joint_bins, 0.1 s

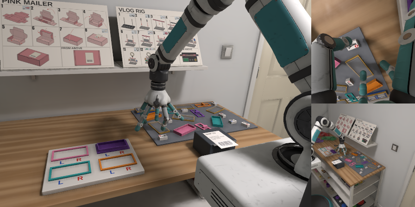R joints -14 32 102 1 46 2, 580 135 80, -1 1 -100, 98 20 -1, 82, tips 0 -49 147, 111 -36 131, 29 40 147, -29 40 147, -110 -36 132. Torso joints 701. Base. Camera -149 446 453, 87 -36 -34, -37 -93 4

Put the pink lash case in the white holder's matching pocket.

138 128 128 128 128 112 134 128 128 128 128 128 128 128 128 128 128 128 128 127 128 127 128 128 128 128
